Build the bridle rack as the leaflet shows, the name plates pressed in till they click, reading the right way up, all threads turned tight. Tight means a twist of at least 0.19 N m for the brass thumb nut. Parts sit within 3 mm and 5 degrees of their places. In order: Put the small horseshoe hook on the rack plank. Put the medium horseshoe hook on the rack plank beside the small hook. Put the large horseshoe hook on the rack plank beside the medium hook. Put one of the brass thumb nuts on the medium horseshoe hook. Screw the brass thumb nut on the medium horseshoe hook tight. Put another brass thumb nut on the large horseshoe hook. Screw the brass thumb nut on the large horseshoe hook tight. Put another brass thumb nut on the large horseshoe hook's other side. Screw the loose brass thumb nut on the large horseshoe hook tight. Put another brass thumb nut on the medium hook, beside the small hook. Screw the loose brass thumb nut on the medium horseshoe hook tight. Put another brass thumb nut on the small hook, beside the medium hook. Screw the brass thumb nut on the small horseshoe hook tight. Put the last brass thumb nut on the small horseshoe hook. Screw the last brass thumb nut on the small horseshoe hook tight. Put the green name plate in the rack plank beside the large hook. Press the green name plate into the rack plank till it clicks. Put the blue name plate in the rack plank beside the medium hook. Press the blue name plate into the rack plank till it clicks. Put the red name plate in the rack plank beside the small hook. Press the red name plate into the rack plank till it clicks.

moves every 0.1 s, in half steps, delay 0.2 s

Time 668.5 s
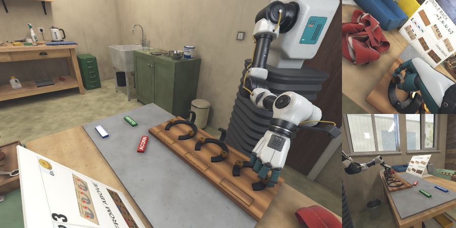C530 R577599330500600500437500422000t501536624i528558626m507544571r490542562l479541556e602565428

Rt510504499i495493497
Rt511505498i494493496
Rt511506498i494492497
Rt511507498i494492497
hold
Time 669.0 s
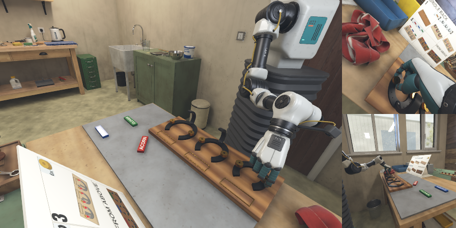C530 R577599330500600500437500422005t506533625i523561626m507544571r490542562l479541556e602565428

Rt508509497
Rt504498500i498501500
Rt503495500i498504500
Rt502495500i499505500
Rt497497500i504503500
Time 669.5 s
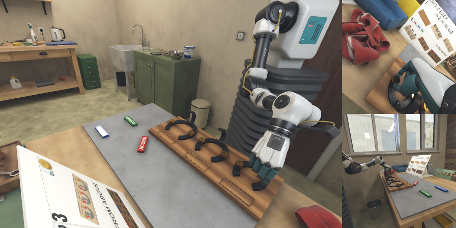C530 R576599331500600500437500422009t513530625i516563626m507544571r490542562l479541556e602565429

Rt489501500i510499500
Rt485505500i514495500
Rt486508500i512493500
Rt494509499i505492499
Rt503510499i498491498
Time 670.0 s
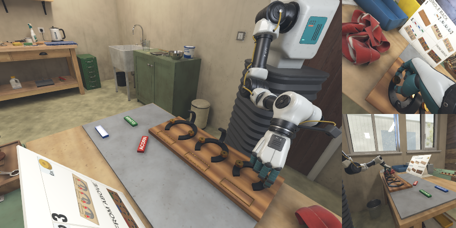C530 R577599331500600500437500422015t508526625i522566626m507544571r490542562l479541556e602565429

Rt508510499i494489497
Rt509506500i494491498
Rt508504500i495492498
Rt509504500i495493497
Rt509504499i494493497
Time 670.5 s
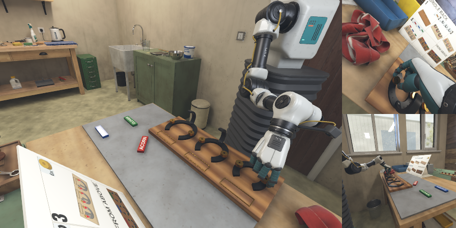C530 R577599330500600500437500422000t502537624i528559626m507544571r490542562l479541556e602565428

Rt510504499i494493497
Rt511505498i494492497
Rt511506498i494492497
Rt511507498i495491497
hold
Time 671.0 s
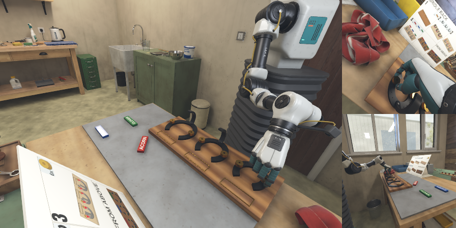C530 R577599331500600500437500422005t506533624i522562626m507544571r490542562l479541556e602565429

Rt505498500i497501500
Rt504496500i499503500
Rt503494500i499505500
Rt499496500i501503500
Rt492499500i507501500
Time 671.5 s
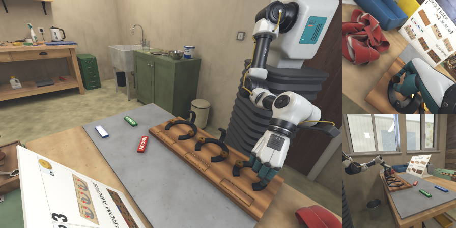C530 R577599331500600500437500422011t514529625i515564626m507544571r490542562l479541556e602565429

Rt486504500i513496500
Rt485507500i514493500
Rt491508500i508492499
Rt500509499i501492498
Rt507511499i495490497
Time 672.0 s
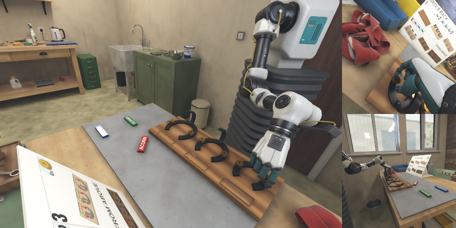C530 R577599331500600500437500422011t502528625i528564626m507544571r490542562l479541556e602565428

Rt509510499i494489497
Rt508504500i494492498
Rt508504500
Rt509504499i494493497
Rt509504499i494493497
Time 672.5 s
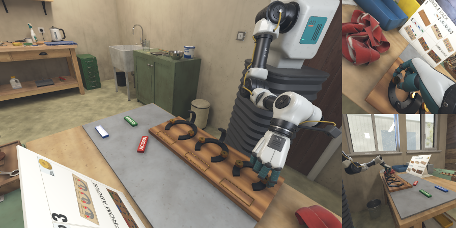C530 R577599330500600500437500422000t502536625i528559626m507544571r490542562l479541556e602565428

Rt511505498i494492496
Rt511505498i494492497
Rt511506498i495491497
R504496502t510507498i496491497
hold
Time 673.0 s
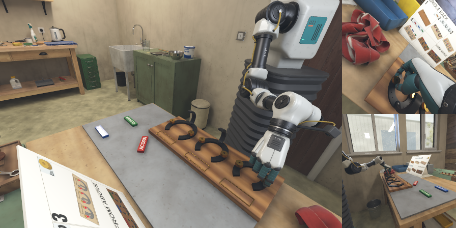C530 R576599331500600500437500422006t508532624i521562626m507544571r490542562l479541556e602565429

Rt504497500i498502500
Rt503494500i499505500
Rt502494500
Rt496497500i505503500
Rt488502500i511498500
